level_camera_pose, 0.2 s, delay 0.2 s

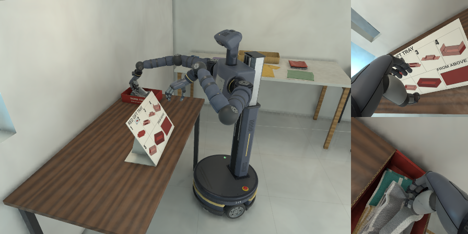R -345 843 1920, 26 96 -9, -91 27 32, 3, tips 15 41 123, 21 59 125, 4 59 125, -12 55 122, -28 57 109. L -9 607 1264, -14 99 0, 99 14 2, 52, tips 15 -13 124, 21 -80 125, 4 -80 125, -13 -80 122, -28 -82 110. Base. Camera 1703, -1 50 87, 100 1 0
R414711730526596491409527532003t500500500i500500500m500500500r500500500l500500500 L498652566486599500599514502052t500500500i500500500m500500500r500500500l500500500 B500500500

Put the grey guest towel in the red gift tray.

R411713731526596491409527532000t501507497i500495498m500499500 Li500501500r500501500l500501500
